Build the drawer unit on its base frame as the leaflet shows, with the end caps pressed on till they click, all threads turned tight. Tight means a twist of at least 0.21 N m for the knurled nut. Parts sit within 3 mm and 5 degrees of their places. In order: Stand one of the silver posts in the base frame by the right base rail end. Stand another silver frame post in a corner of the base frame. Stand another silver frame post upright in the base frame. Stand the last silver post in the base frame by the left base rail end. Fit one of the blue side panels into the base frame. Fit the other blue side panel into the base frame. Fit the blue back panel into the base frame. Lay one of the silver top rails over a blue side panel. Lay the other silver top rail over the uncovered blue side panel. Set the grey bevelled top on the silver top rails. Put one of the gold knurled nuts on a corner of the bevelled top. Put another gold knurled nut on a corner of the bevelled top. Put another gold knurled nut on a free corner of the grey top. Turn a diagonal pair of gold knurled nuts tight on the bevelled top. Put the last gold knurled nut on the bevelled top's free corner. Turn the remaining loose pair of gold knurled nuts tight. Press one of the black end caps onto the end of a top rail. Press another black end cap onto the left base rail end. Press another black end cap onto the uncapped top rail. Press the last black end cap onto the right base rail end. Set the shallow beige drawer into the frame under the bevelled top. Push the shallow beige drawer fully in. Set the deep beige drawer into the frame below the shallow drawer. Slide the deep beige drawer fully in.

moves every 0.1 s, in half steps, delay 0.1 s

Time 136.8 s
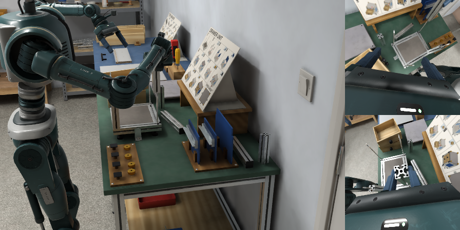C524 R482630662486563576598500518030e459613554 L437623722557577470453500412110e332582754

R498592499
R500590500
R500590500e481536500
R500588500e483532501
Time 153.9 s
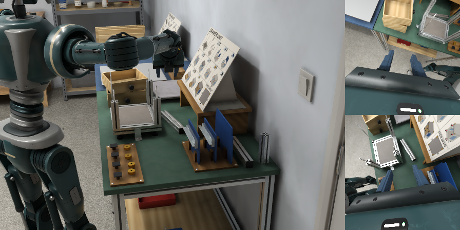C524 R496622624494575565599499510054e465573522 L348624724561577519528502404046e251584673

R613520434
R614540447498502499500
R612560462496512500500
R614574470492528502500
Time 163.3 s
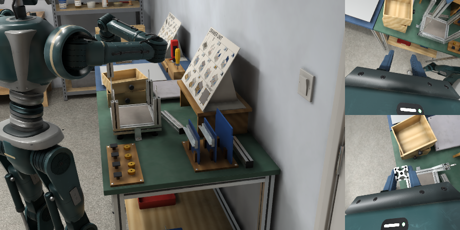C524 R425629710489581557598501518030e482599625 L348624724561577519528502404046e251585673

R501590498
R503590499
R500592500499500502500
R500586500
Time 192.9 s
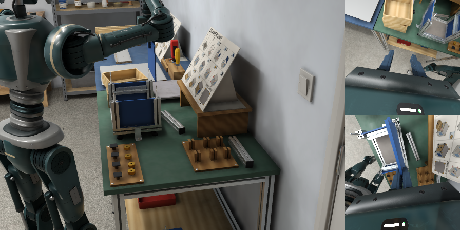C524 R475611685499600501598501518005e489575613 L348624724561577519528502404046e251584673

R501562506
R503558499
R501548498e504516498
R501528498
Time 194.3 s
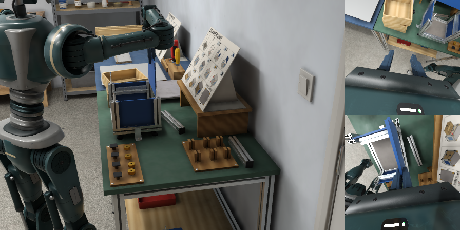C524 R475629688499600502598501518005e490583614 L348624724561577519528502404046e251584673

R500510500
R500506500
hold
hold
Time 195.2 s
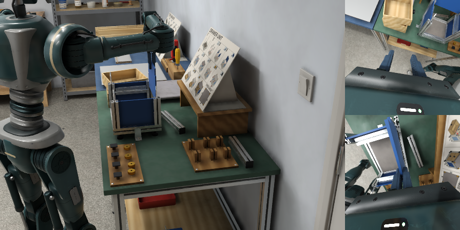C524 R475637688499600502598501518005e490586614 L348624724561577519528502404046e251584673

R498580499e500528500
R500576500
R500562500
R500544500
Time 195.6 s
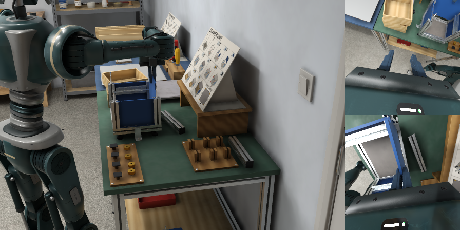C524 R476653688499600502598501518005e490592614 L348624724561577519528502404046e251585673

R500530500
R500518500
hold
R500502500
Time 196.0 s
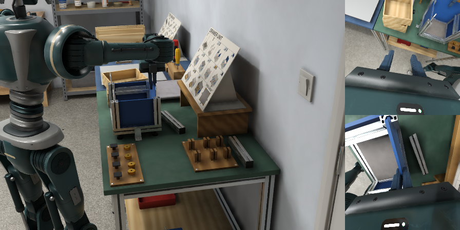C524 R476659688499600502598501518005e489596614 L348624724561577519528502404046e251585673

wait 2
R500500500501500498540
R500500500501500498540
R500500500500500500540
R500500500500500500537
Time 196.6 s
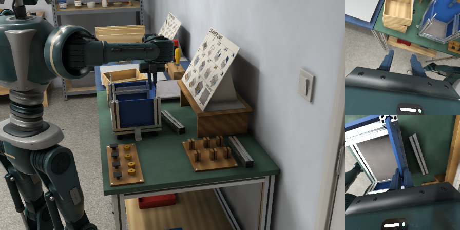C524 R475659688500600502598500518014e489596614 L348624724561577519528502404046e251585673

hold
hold
hold
hold
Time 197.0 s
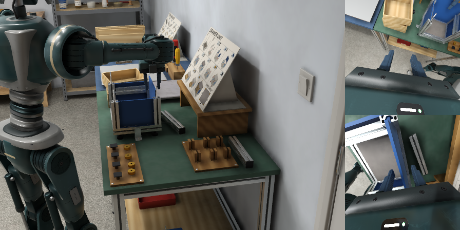C524 R475659688500600502598500518050e489596614 L348624724561577519528502404046e251585673

R500488500
R500468500
R513450494
R537446483499500502500
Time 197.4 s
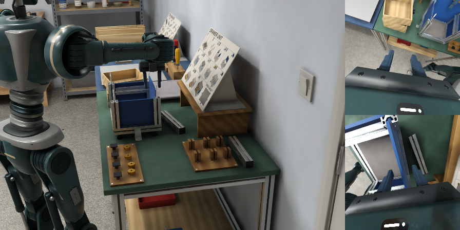C524 R476656688500600502598500518051e489595614 L348624724561577519528502404046e251585673

R568458472
R597482462e517484454
R597522462506496499500e516502451
R574566473515490498500
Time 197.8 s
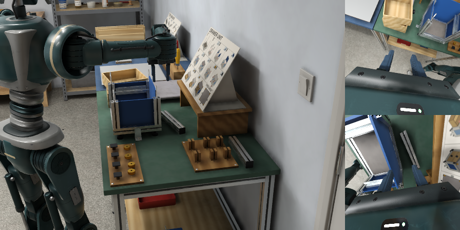C524 R488648683499600502598501518051e492591607 L348624724561577519528502404046e251585673

R541602488524482499500
R519618500531478496500
R505620508535476494500
R499614509535478494500
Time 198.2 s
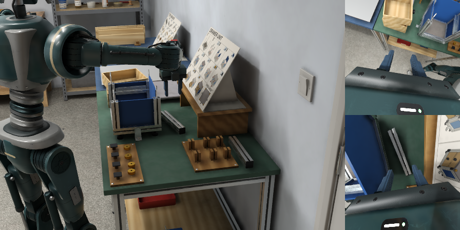C524 R499666680500598517596495528051e494599596 L348624724561577519528502404046e251584673

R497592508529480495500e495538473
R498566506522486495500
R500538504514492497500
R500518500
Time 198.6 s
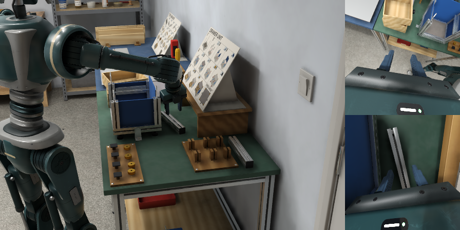C524 R500685681501593537591484539051e493608591 L348624724561577519528502404046e251584673

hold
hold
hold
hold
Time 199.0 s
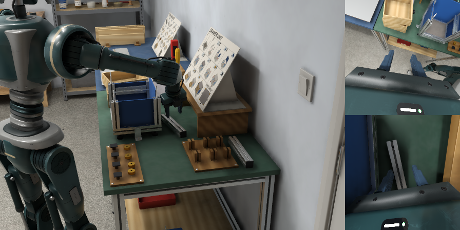C524 R500688681501592540590482540051e493609590 L348624724561577519528502404046e251584673

R500496500
R500480500
R500458500499500502500
R499428497500500504500
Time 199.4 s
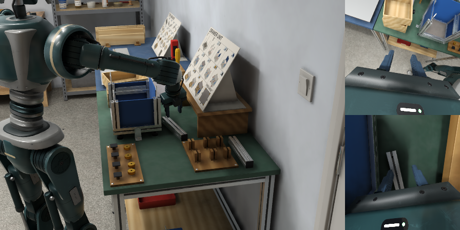C524 R500686681501592539590482540051e493609590 L348624724561577519528502404046e251584673

R500416488498500506500
R506448457497500505500
R510500428496500507500
R510552435496500507500
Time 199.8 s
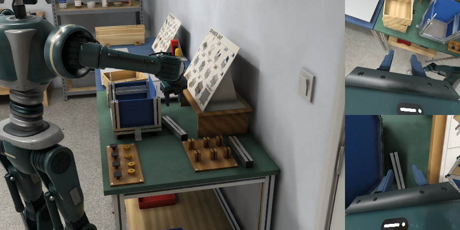C524 R500672678498592538591485540051e495603584 L348624724561577519528502404046e251584673

R506578461498500506500e496516488
R502574482
R502550489499500502500
R502526494
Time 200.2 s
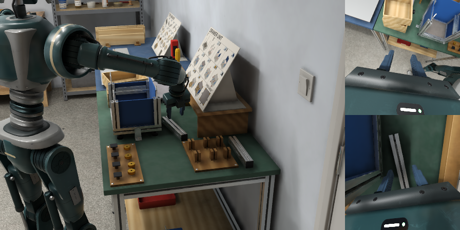C524 R502685668494593537591490540051e494605579 L348624724561577519528502404046e251584673

hold
hold
hold
R497514498
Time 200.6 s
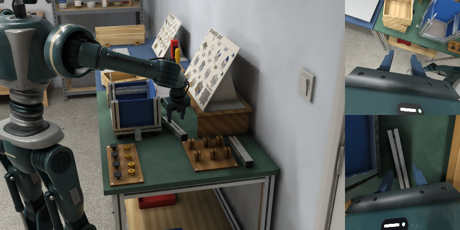C524 R502688667494593536591490540051e494607580 L348624724561577519528502404046e251584673

R497528498
R493542503
R494544510
R494542510
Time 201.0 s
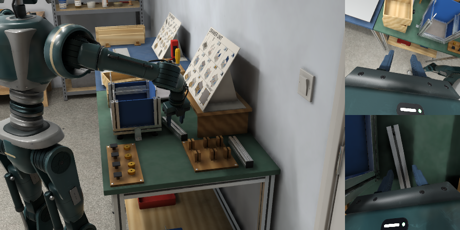C524 R501694668494593536591490540051e493609581 L348624724561577519528502404046e251584673

R496530510
R497516505
hold
R500500500
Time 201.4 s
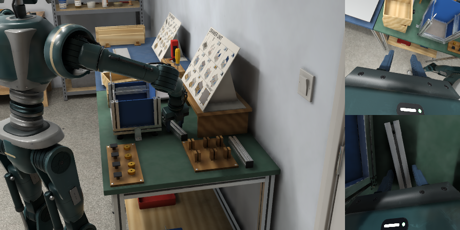C524 R500700669494593536591490540051e492613584 L348624724561577519528502404046e251584673

hold
R500500500500500500460
R500500500500500500460
R500500500500500500460
R500500500500500500464
hold
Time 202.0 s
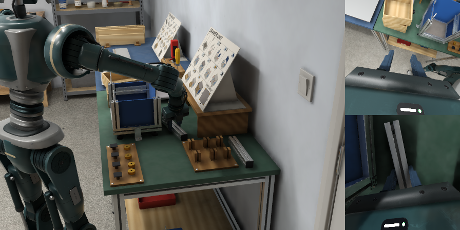C524 R500700669494593536591490540030e492613584 L348624724561577519528502404046e251584673

hold
R500496500
R500480500
R502454501
R502424501500494500500
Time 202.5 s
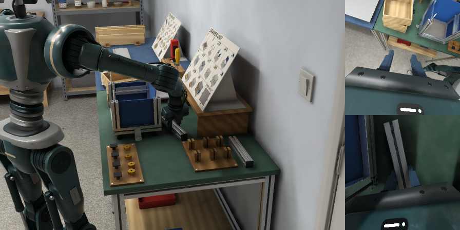C524 R500699669494593536591490540030e492612584 L348624724561577519528502404046e251584673

R500400500498488499500
R498382499497482498500e512450481
R498374499496478500500e510450488
R498372499496476500500e508452491
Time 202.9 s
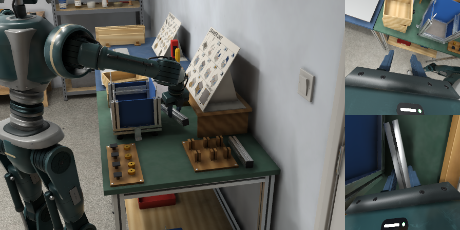C524 R500679669492593535588490547030e495604579 L348624724561577519528502404046e251584673

R498372499496476500500
R497372498494476498500
R497372498494476498500
R498372499496476500500
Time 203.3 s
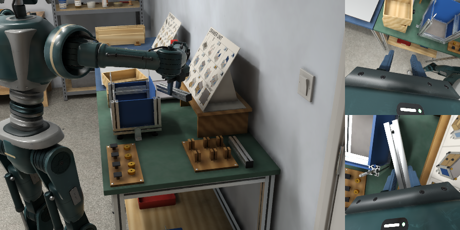C524 R499653668488595530579491561030e496595578 L348624724561577519528502404046e251584673

R498372499496476500500e503458518
R498370499497474498500e500454526
R497372501497474498500e499452532
R496374502496476500500
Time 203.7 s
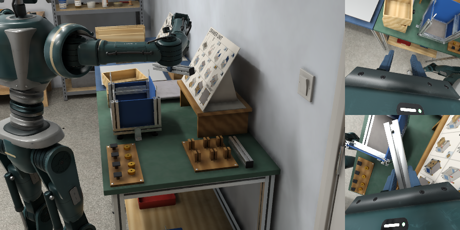C524 R499626668484596524566492575030e496587581 L348624724561577519528502404046e251584673

R487376509497476501500
R465396530496472502500
R438424553496470502500
R416460573497470501500
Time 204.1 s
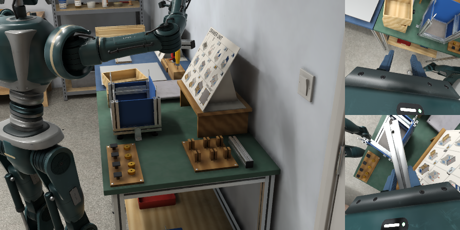C524 R495602670480596519551494586030e495578591 L348624724561577519528502404046e251585673

R408484582497474501500e472476589
R406498582498476503500
R405500584498476503500
R406502585499476502500
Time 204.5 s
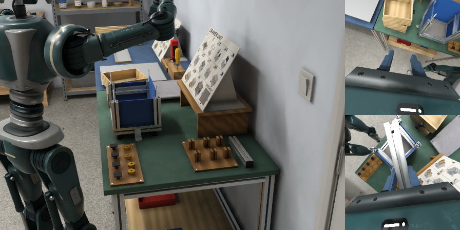C524 R477596686475596511533497594030e489573611 L348624724561577519528502404046e251584673

R406502585501476503500e441488593
R407512581500476504500e436492587
R413528575500474504500
R436564557500472504500
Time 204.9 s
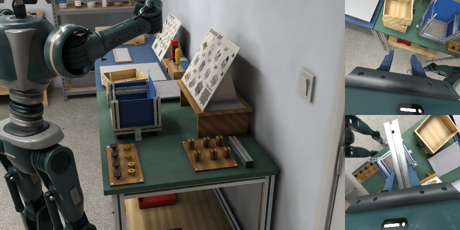C524 R457598703471596506515499599030e477571630 L348624724561577519528502404046e251584673

R462598535501472506500
R484618514501474506500
R494622501501474506500e505562503
R499616497500478504500e504556498
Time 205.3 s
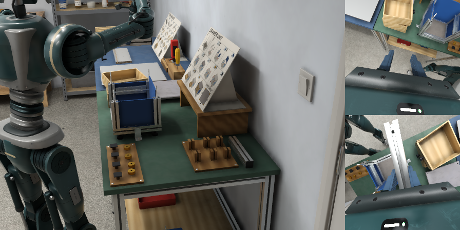C524 R448616712468595499496499600030e471581640 L348624724561577519528502404046e251584673

R502604497500482504500e501548498
R501578498501488503500e498540503
R500552500
R498526499
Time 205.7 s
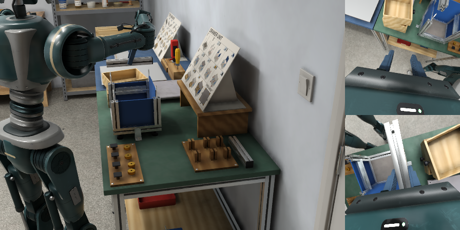C524 R448637712465594495482499598030e471591640 L348624724561577519528502404046e251584673

hold
hold
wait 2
R500500500
R500504500497500501500
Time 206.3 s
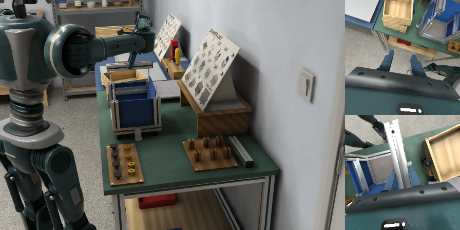C524 R447641712466594495482498598030e471593640 L348624724561577519528502404046e251584673

R500508500
R500510500
R502510501
R500510500
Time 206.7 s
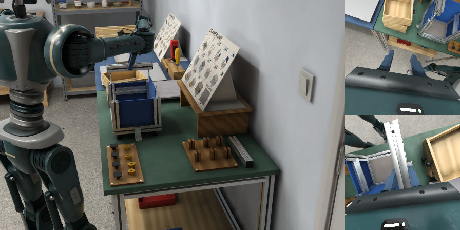C524 R447642712465594494482500598030e470594640 L348624724561577519528502404046e251584673

R500510500
R500508500
R500508500
R498510499
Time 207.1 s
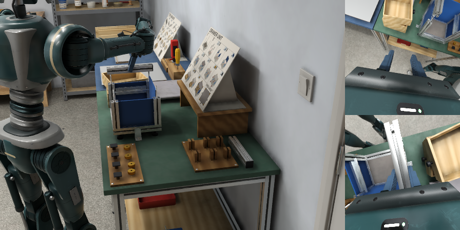C524 R448645712465594494482499598030e470595640 L348624724561577519528502404046e251584673

hold
R500502500
hold
hold
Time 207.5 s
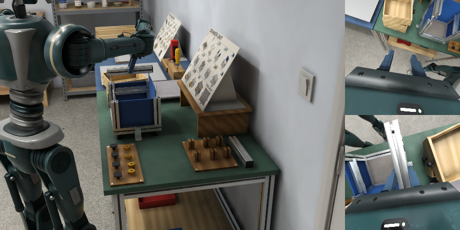C524 R447646712465594494482500598030e470596640 L348624724561577519528502404046e251584673

R500518500
R500536500
R501544498
R500536500
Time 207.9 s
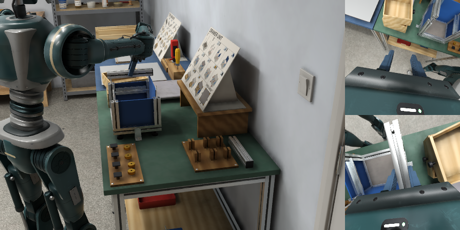C524 R447651712465594494482500598030e470598640 L348624724561577519528502404046e251584673

R500528500
R500520500
hold
R500502500
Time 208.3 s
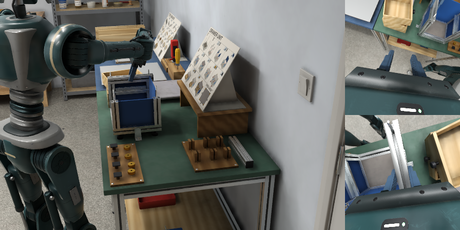C524 R448657712465594494482500598030e469601640 L348624724561577519528502404046e251584673

hold
hold
R500500500500500500520
hold
hold
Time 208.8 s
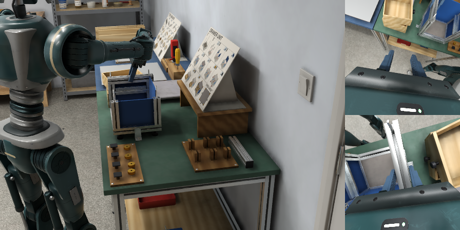C524 R448657712465594494482499598039e469601640 L348624724561577519528502404046e251584673

hold
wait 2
R504490500
R511470502
R519454493498510499500e519470488
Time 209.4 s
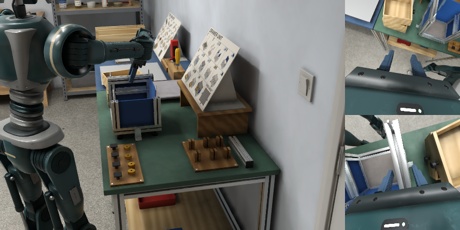C524 R448656712465594494482499598050e469601640 L348624724561577519528502404046e251584673

R524446473495526497500
R530448445490546494500
R533450421485564490500
R535454406481576488500
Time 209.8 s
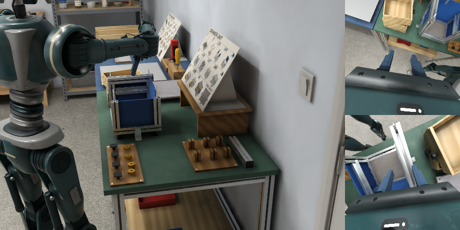C524 R452646707467594497500503600050e477595634 L348624724561577519528502404046e251584673

R536454402481580488500e564466398
R535452399481582488500
R535452399481582488500
R535452399481582488500
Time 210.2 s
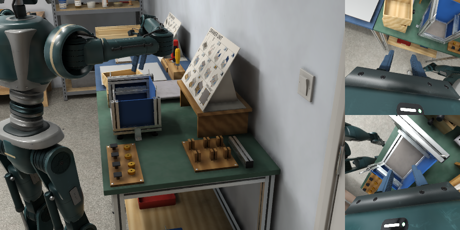C524 R460636687474597502553513584050e490589613 L348624724561577519528502404046e251584673

R537452400481582488500
R540460402481582488500
R546472408483584489500e510478412
R556492419485584490500
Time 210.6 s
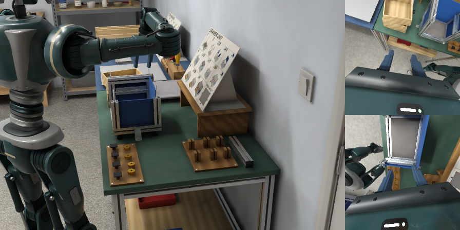C524 R467626666483598502591515538050e495584593 L348624724561577519528502404046e251584673

R567512431489584491500
R577536445494584491500
R585552455496584491500
R590560458496584491500
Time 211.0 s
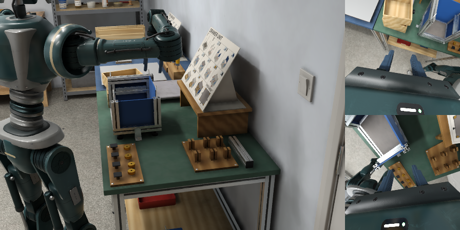C524 R481628651490599503597510478050e496584576 L348624724561577519528502404046e251584673

R592562459498584492500
R593562462499584490500
R593564462499584490500
R591564460499584490500
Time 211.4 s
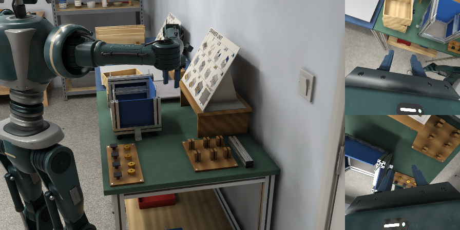C524 R500641643498600505567505426050e494588565 L348624724561577519528502404046e251584673

R590562458501584491500e496506476
R590562458505582492500e495506482
R591562460510582492500e495510485
R591564460511584493500e496514491
